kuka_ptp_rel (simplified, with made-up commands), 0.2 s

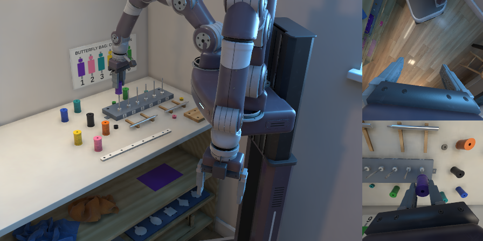R joints 45 43 29 78 3 25 -4, 385 -508 961, 7 -5 -100, 69 72 2, 32. L joints 60 13 28 129 0 11 -1, 182 402 1038, 0 -1 -100, -87 50 0, 94. Torso joints 845. Base. Camera 471 1184 1704, -19 -85 -48, -98 20 4

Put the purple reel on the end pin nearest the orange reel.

R: PTP_REL {A1 0.02, A2 2.07, A3 0.36, A4 -1.20, A5 0.12, A6 -1.22, A7 -0.16}
R: GRIP(24.7)
